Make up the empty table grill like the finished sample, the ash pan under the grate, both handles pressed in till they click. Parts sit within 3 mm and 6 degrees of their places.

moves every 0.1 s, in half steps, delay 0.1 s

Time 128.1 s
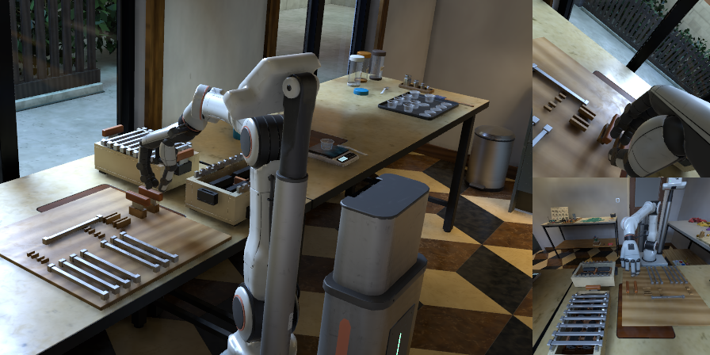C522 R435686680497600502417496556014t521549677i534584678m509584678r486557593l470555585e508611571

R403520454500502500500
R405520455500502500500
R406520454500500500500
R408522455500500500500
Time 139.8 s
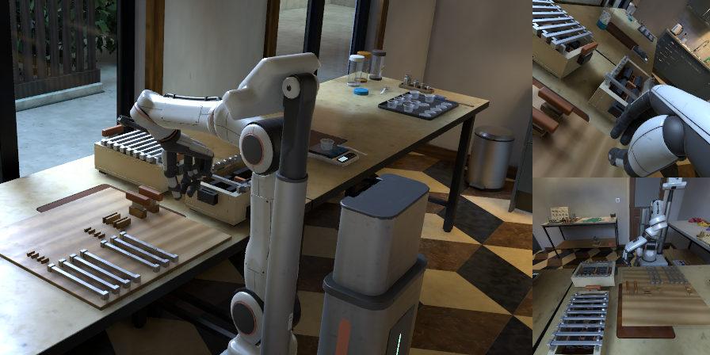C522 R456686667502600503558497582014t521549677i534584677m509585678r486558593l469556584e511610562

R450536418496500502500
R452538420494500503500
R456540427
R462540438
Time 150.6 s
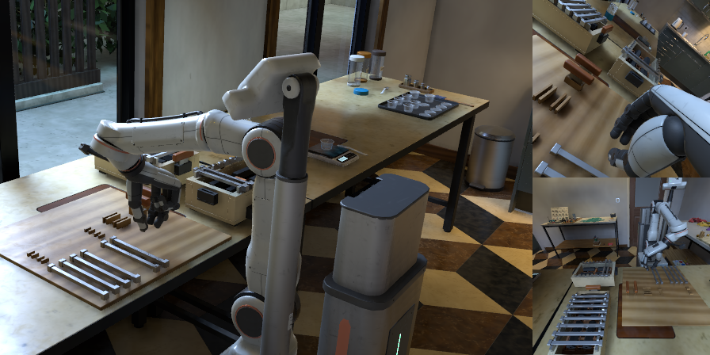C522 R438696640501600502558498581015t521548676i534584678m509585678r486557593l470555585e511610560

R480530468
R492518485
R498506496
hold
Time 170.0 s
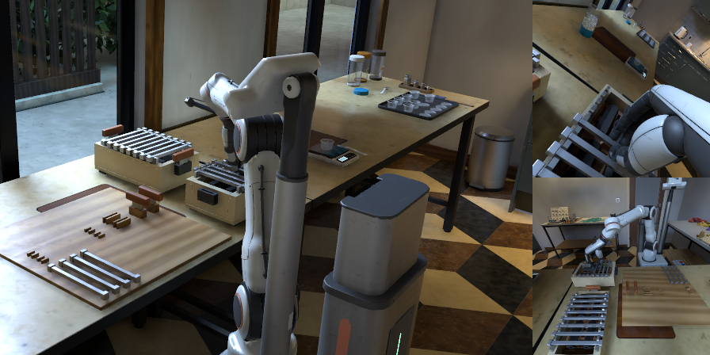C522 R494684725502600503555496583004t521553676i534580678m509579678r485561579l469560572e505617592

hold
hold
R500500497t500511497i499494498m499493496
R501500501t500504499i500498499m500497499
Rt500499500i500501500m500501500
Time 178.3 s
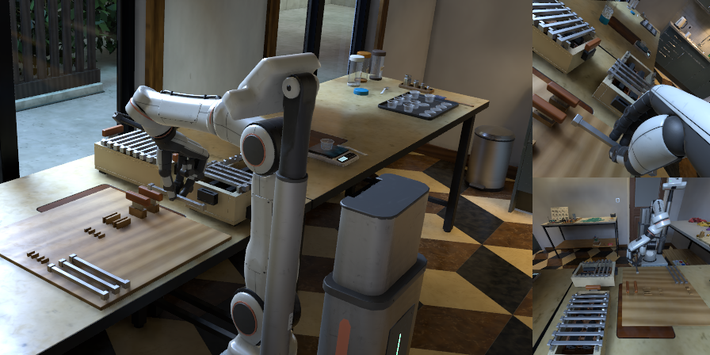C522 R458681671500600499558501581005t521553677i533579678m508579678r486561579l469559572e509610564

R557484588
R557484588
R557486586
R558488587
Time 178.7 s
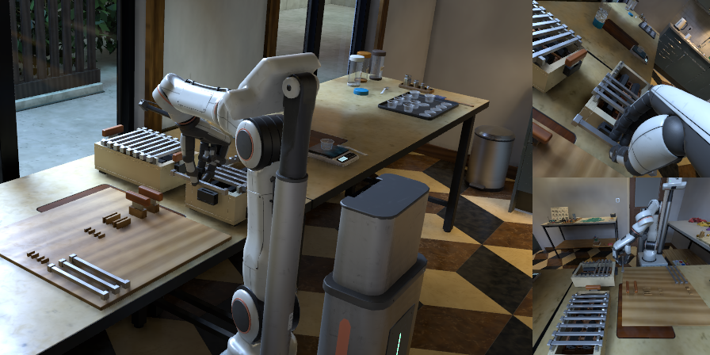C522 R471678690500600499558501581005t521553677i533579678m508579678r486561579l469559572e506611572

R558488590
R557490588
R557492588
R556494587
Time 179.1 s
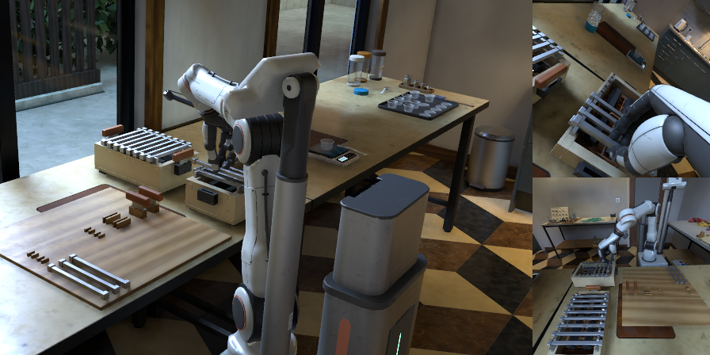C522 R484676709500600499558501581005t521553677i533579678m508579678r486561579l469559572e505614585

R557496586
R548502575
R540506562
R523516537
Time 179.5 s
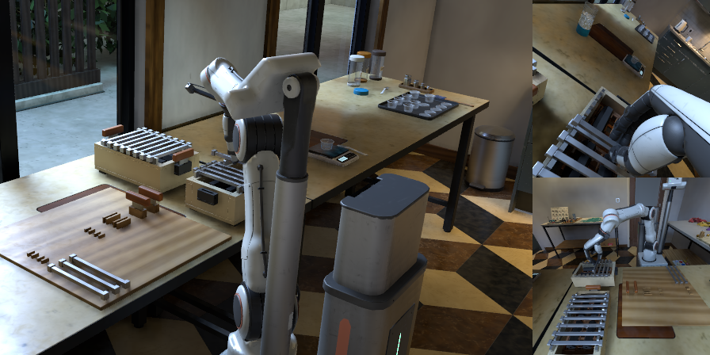C522 R496676726500600499558501581005t521553677i533579678m508579678r486561579l469559572e505620598

R511524518
R502518504
hold
hold
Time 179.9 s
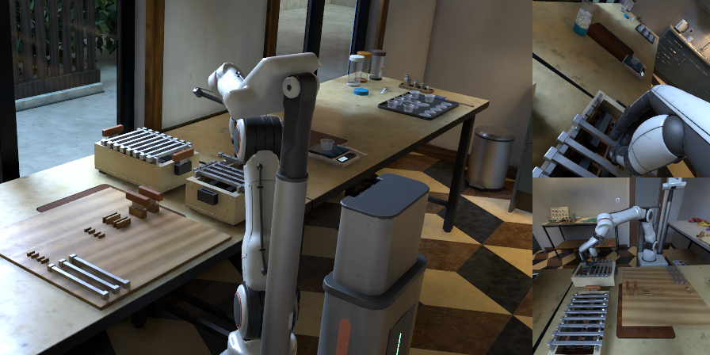C522 R498681730500600500558500581005t521553677i533579678m508579678r486561579l469559572e505621600

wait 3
R500496497
hold
R500496497
R500496497
hold
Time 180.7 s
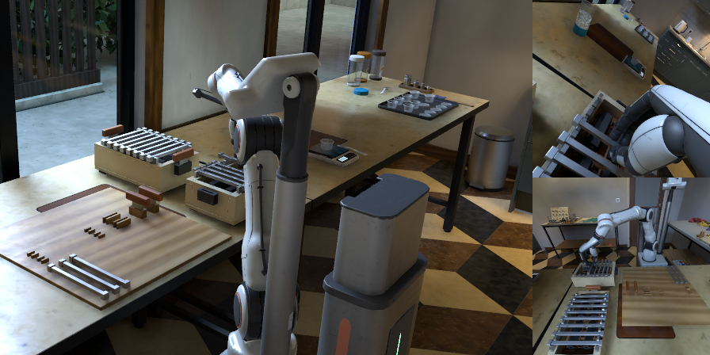C522 R498680730500600500558500581005t521553677i533579678m508579678r486561579l469559572e505620599

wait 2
R499498499500500497500
R499502499
R499504499
R500506497
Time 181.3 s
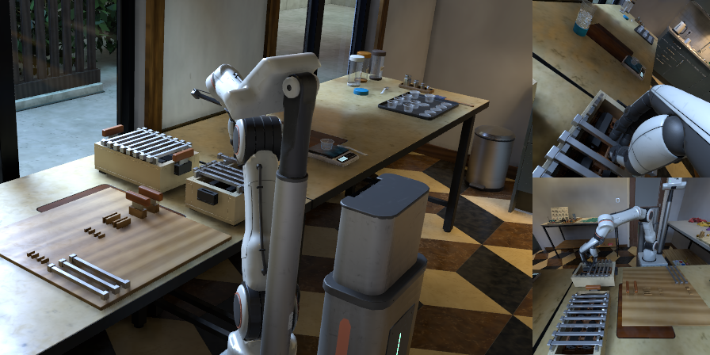C522 R498681730502600500558499581005t521553677i533579678m508579678r486561579l469559572e504621600

R500508497
R500508497
R501506499
R501506499
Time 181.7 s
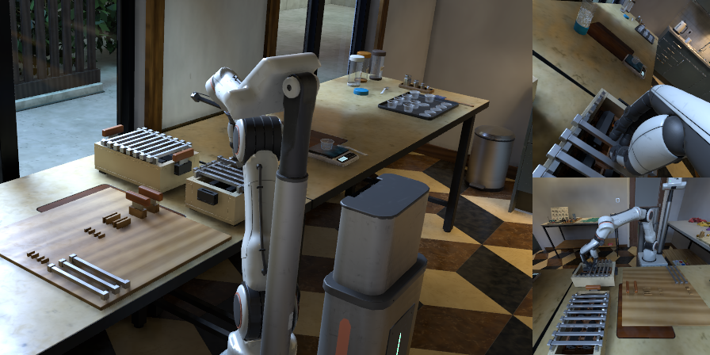C522 R498683730502600500558499581005t521553677i533579678m508579678r486561579l469559572e504621600

R500506497
R500506497
hold
Rt501516494m500491495
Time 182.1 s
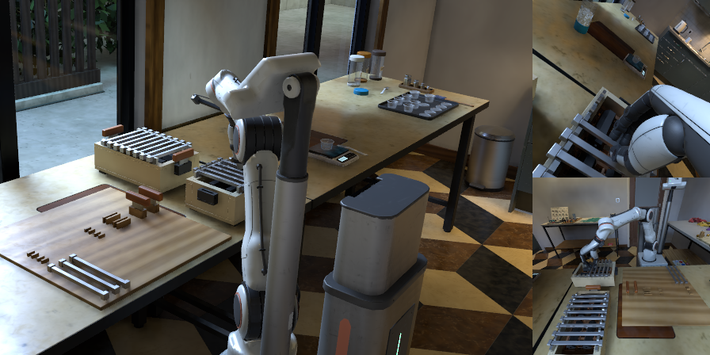C522 R498685731502600500558499581004t521553676i533579678m508579678r486561579l469559572e504621600

hold
hold
R501498499t500508498i499496499m499495499
R503498500t500500501i500499500m499500500
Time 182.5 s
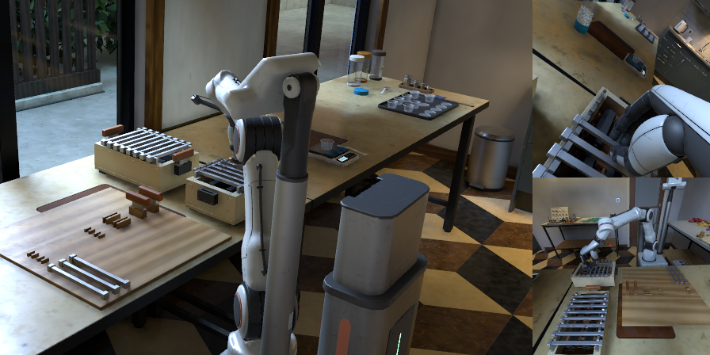C522 R498685731501600500558499581005t521553676i533579678m509579678r486561579l469559572e504621600

R503498503t500499500i500501500m500501500
R503494503t500499500i500502500m500502500
R503474500t500498499i500503500m500503500
R500454497t500498500i500504500m500503500
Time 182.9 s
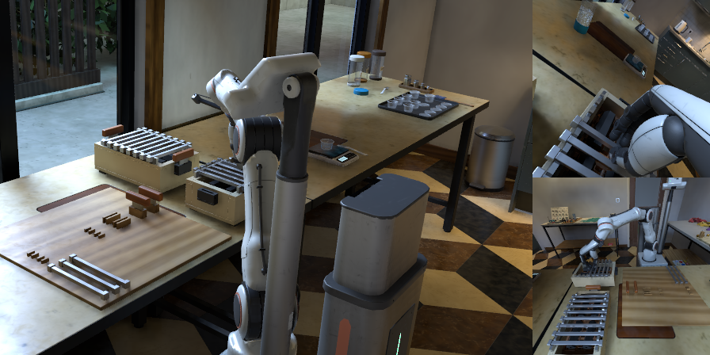C522 R498683731502600500558499581010t520550677i533581678m509581678r486561579l469559572e504621600

R491450483m500503500r500500501l500500501
R479462464t501499500r500499502l500499502
R462474441r500497509l501497507
R452486423r500498506l501498504
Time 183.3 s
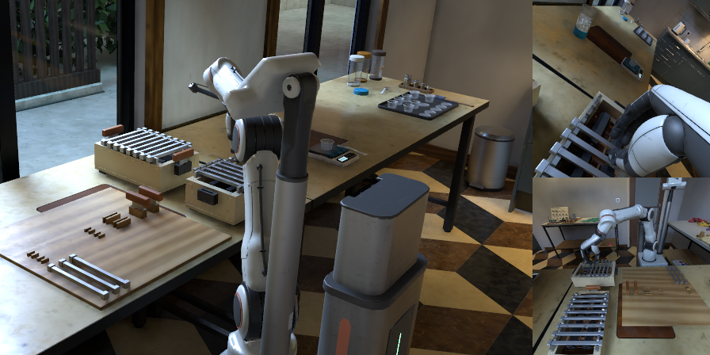C522 R494675724501600500558499581014t521549676i533584678m509584678r486559583l469558575e504618594

R444494413r500496506l501498507
R441500407r500498505l501499506
R440506406l501499506
R441508407r500500503
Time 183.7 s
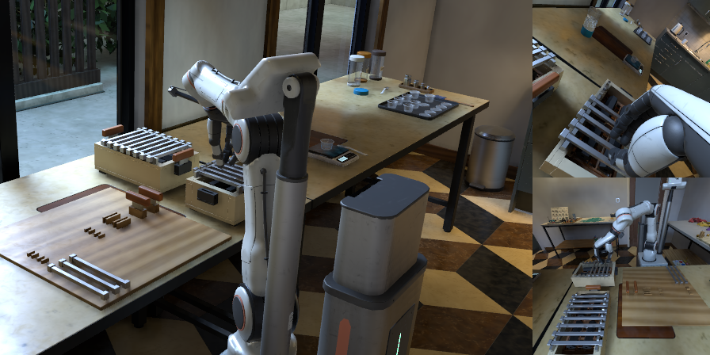C522 R481675705502600501558498581014t521549676i533584678m509584678r486556591l470556583e505613579

R441510407r500501502
R441512407r500501502
R440514409
R441516407
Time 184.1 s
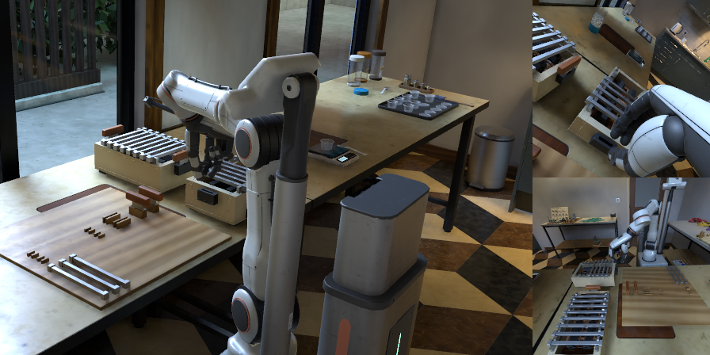C522 R468677685502600502558498581014t521549676i533584678m509584678r486557593l470556585e508611568

R441518407
R440518409
R440518409497500503500
R441518407
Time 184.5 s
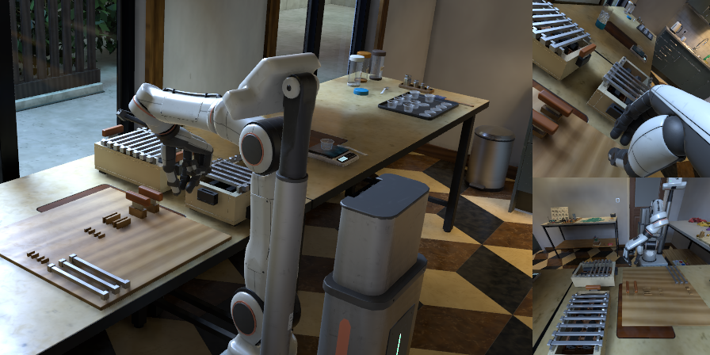C522 R454681666501600502558498581014t521549676i533584678m509584678r486557593l470556585e511610562

R441520407
R440522409
R442524410
R443524412
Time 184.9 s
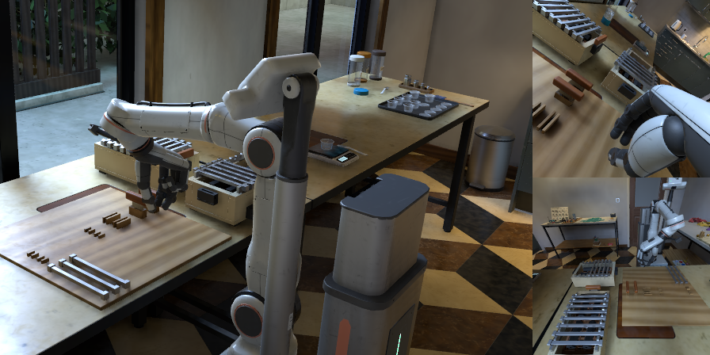C522 R442686646501600502558498581014t521549676i533584678m509584678r486557593l470556585e512610560

R440526409
R442526410
R443528412
R444530413
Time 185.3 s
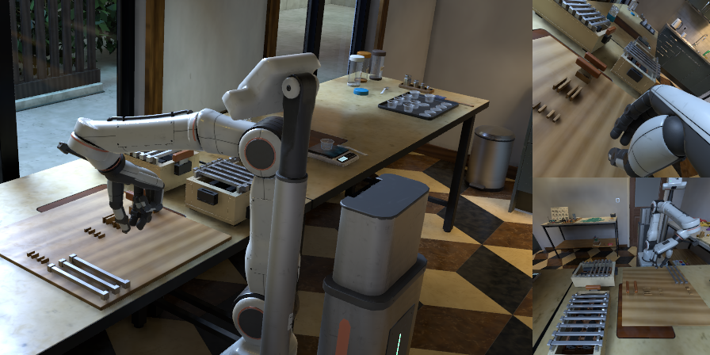C522 R428692627501600502558498581014t521549676i533584678m509584678r486557593l470556585e508610560

R446532417
R452532425
R463530443
R476526464
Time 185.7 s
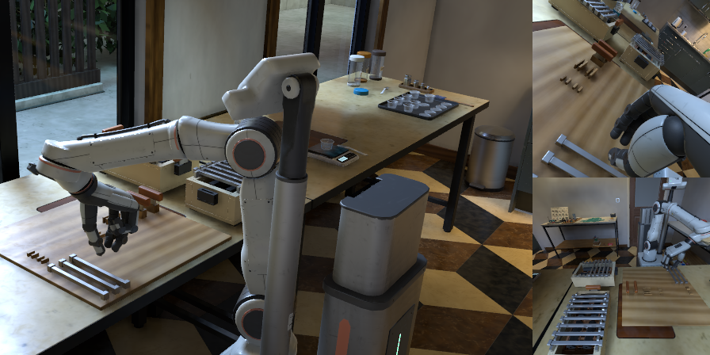C522 R418699611501600502558498581014t521549676i533584678m509584678r486557593l470556585e501611561

R490516485
R498506496
hold
hold
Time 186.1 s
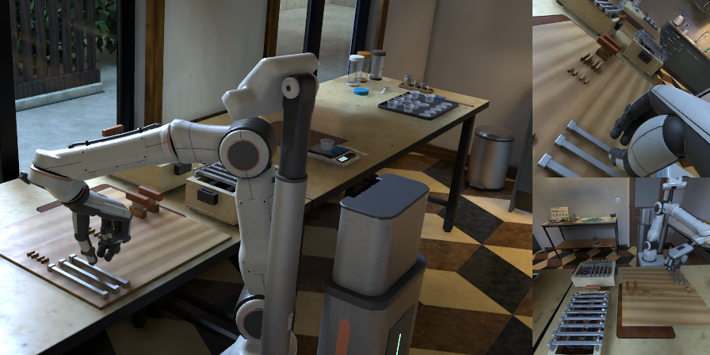C522 R416701609500600500558499581014t521549676i533584678m509584678r486557593l470556585e499611561

hold
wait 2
R503500503
hold
hold
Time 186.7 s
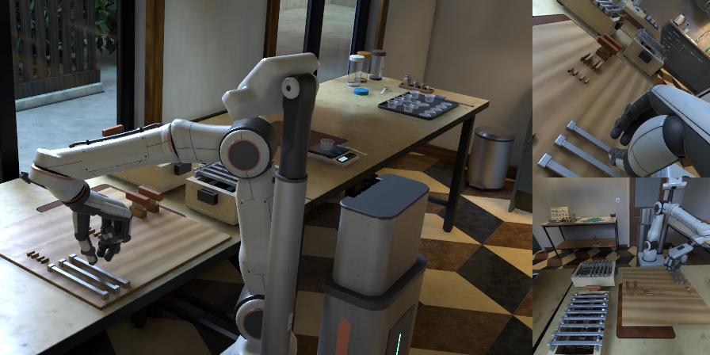C522 R417701609500600500558500581014t521549676i533584678m509584678r486557593l470556585e499611561

hold
R500516500
R500534500
R500538500
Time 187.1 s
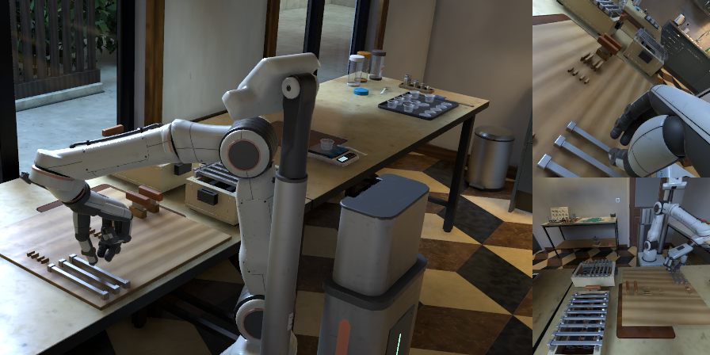C522 R416703609500600500558500581014t521549676i533584678m509584678r486557593l470556585e498611561

R501530501
R501516501
hold
Rt500498501
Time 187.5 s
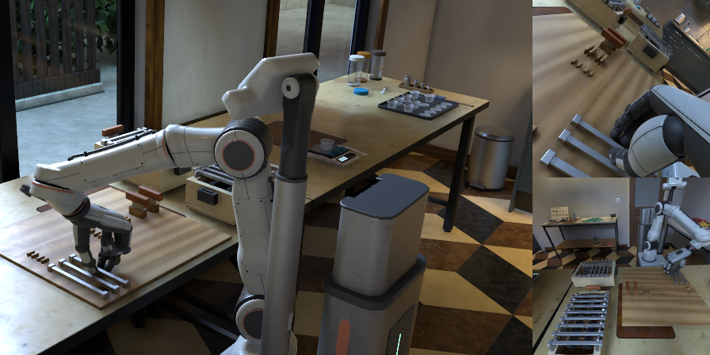C522 R416709609500600500558500581013t521550676i533584678m509584678r486557593l470556585e497612561

hold
Ri500497500m500497500
Rt500498500i500495500m500495500
Ri500495500m500495500
Ri500494500m500495500
Ri500494500m500495500
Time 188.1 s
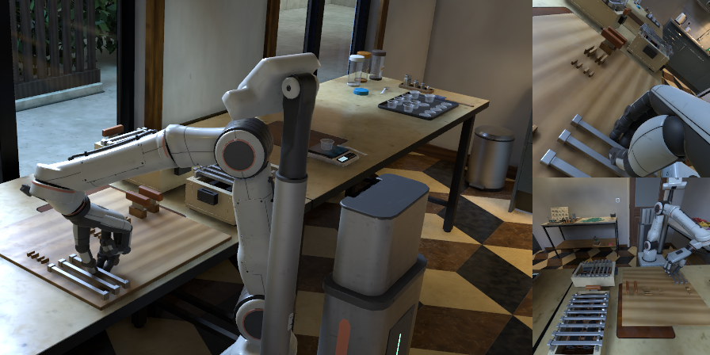C522 R416709610500600500558500581009t521549676i534580678m509579678r486557593l470556585e497612561

Ri500496499m500499499
Rt501507499i499497498m500498498r500500499l500500499
Rt502514496i499495497m500496497r500500496l501500496
Rt502518495i498493497m500493497
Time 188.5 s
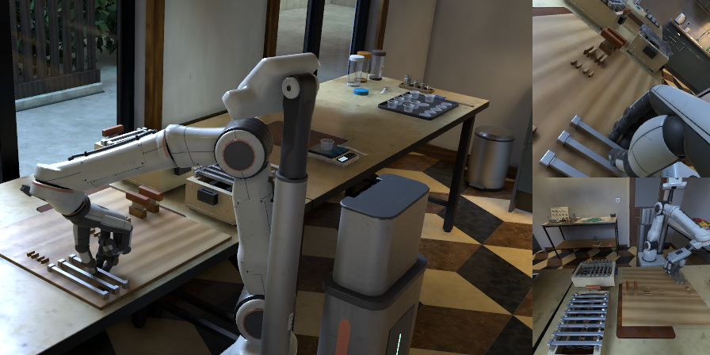C522 R416709609500600500558500581007t521549676i534577678m509577677r486557593l470556584e497612561

Rr500500496l501501496
Ri498492497m499492497r500500496l501501496
Rt502516495r500500496
Rr500501496l500501497
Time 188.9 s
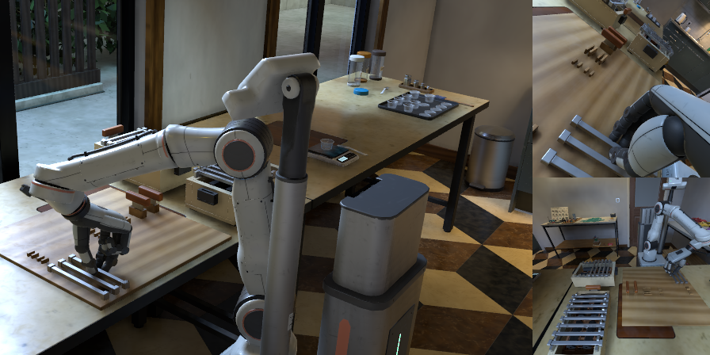C522 R416709609500600500558500581005t521550676i533577678m509577677r486557587l470557579e497612561

R503496500r499501496l500501497
R503478500
R503456503r499501497l500501497
R511448518
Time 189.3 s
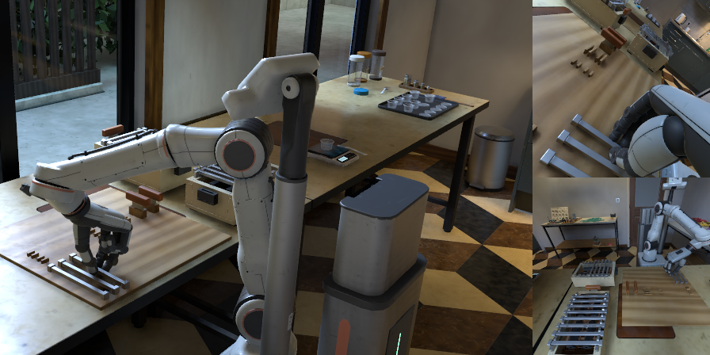C522 R416706609500600500558500581005t521550676i533577678m509577678r486558583l470558575e499611561

R524454536
R539460555r500502498l500501498
R549462573
R555464584
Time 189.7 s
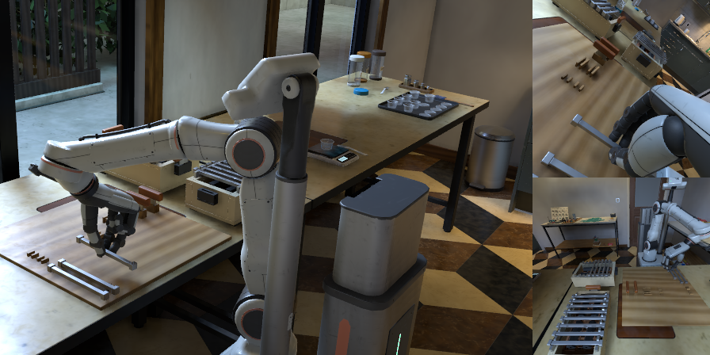C522 R422696618500600500558500581005t521550676i533577678m509577678r486559580l469559573e505610561

R558468587t501517495r500502499
R558472587
R560472588
R560474588
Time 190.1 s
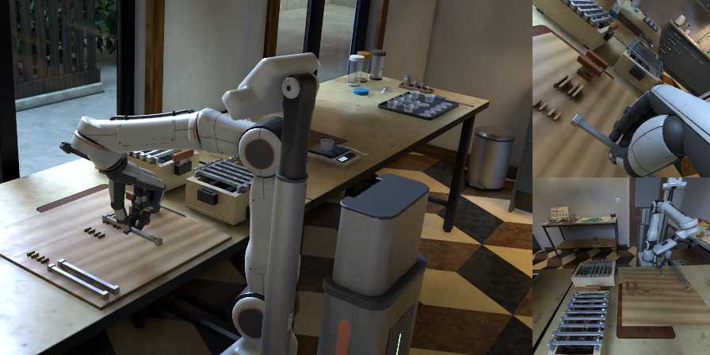C522 R435690637500600499558501581005t521551676i533577678m509577678r486561579l469559572e511610560

R560474588
R558476590
R558476590
R558478590
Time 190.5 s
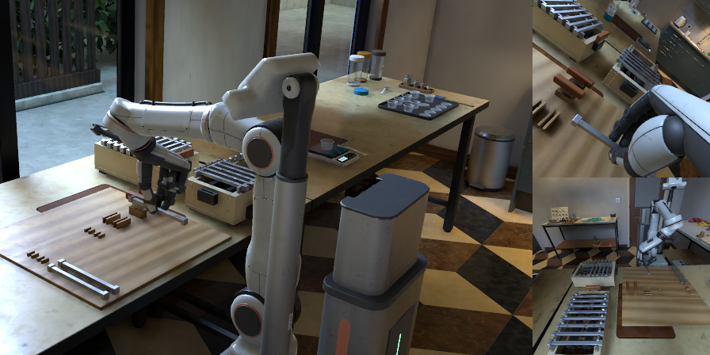C522 R448685656500600499558501581005t521551676i533577678m509577678r486561579l469559572e511610561

R558478587
R558480590
R558480590
R558482590
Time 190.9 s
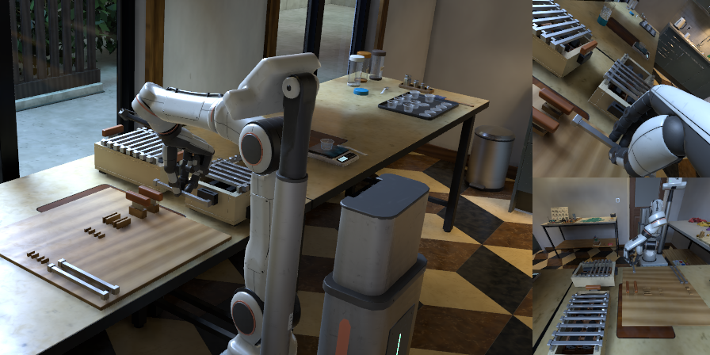C522 R461680675500600499558501581005t521551676i533577678m509577678r486561579l469559572e509610565

R558482590
R560484591
R558484590
R558486590
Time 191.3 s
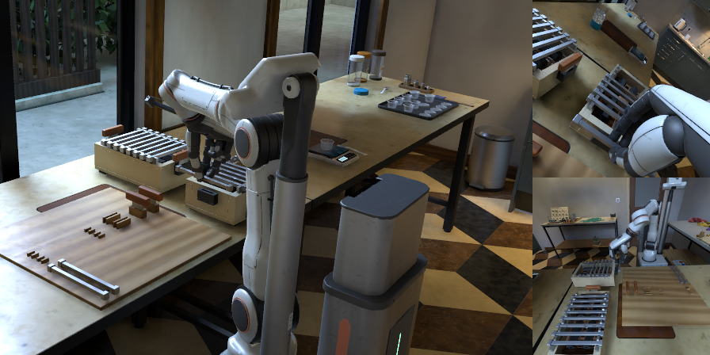C522 R474677695500600499558501581005t521551676i533577678m509577678r486561579l469559572e506612575

R560486591
R560490591
R560492591
R558494590
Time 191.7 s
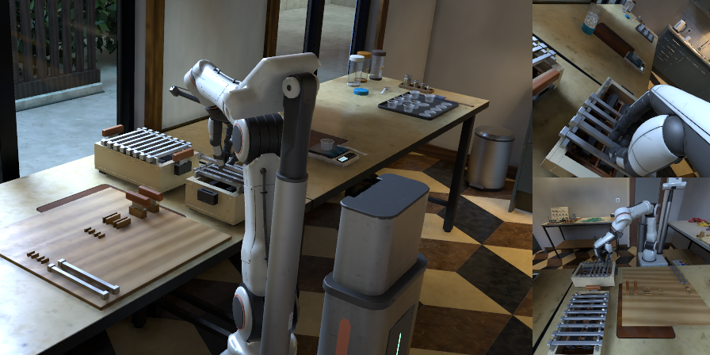C522 R488675714500600499558501581005t521551676i533577678m509577678r486561579l469559572e504616589

R556498587
R551506580
R544516568t501517494i499493498
R527524541
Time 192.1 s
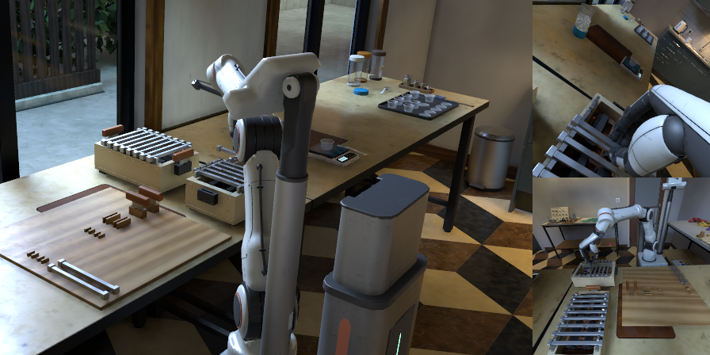C522 R500675733500600499558501581005t521551676i533577678m509577678r486561579l469559572e505623604

R511528518503500500500
R502520504
hold
hold
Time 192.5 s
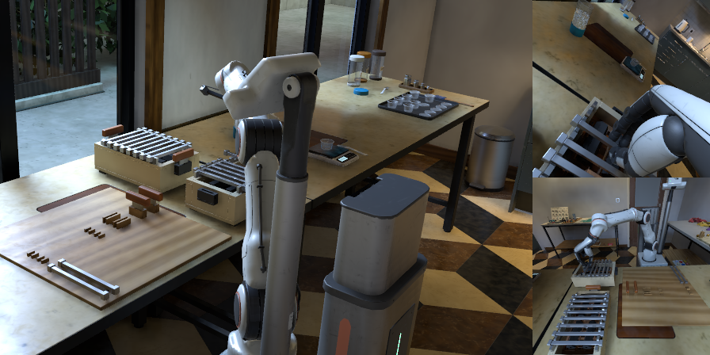C522 R503681737500600499558500581005t521551676i534577678m509577678r486561579l469559572e505624605

hold
hold
hold
R498496496
hold
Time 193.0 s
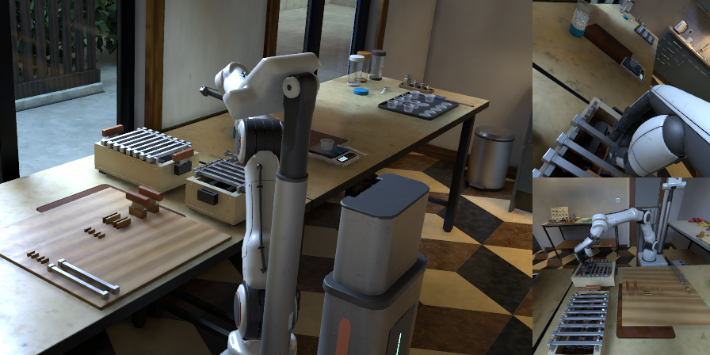C522 R503681737501600500558500581005t521551676i534577678m509577678r486561579l469559572e505624605

R498496496
hold
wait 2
R500496497501500499500
R498498496503498497500
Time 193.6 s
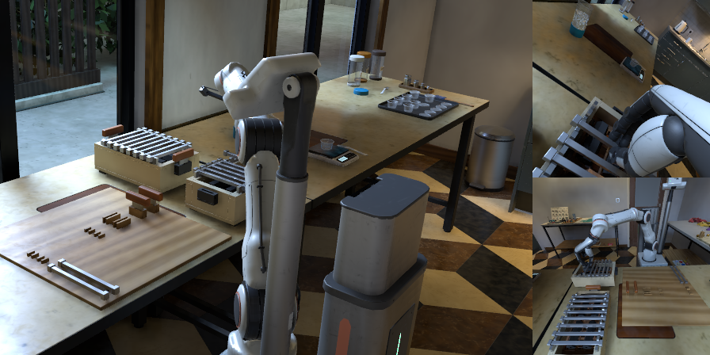C522 R502680736501600500558499581005t521551676i534577678m509577678r486561579l469559572e505624605

R498500496
R500504497
R501506499
R500508497
